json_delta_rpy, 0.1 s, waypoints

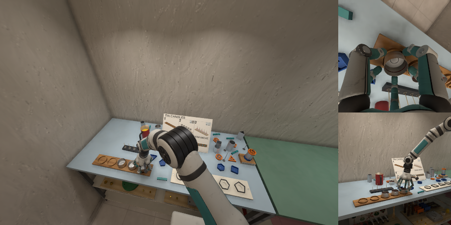R 424 479 887, -2 14 -99, 41 90 12, 72, tips 0 -44 147, 42 -13 146, 26 36 147, -26 36 146, -41 -13 146. Base. Camera 28 207 1709, 79 15 -59, 19 -98 0

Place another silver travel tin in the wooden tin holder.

{"arm": {"position": {"x": 0.1, "y": 0.9, "z": 9.2}, "thumb": {"thumb_x": 0.0, "thumb_y": 0.6, "thumb_z": 0.0}, "index": {"index_x": -0.1, "index_y": 0.2, "index_z": -0.1}, "middle": {"middle_x": -0.6, "middle_y": -0.1, "middle_z": 0.0}, "ring": {"ring_x": 0.2, "ring_y": -0.1, "ring_z": -0.1}, "little": {"little_x": -0.1, "little_y": -0.2, "little_z": -0.1}}, "base": {"forward": -0.4, "left": 0.2, "turn_left": 0.0}}
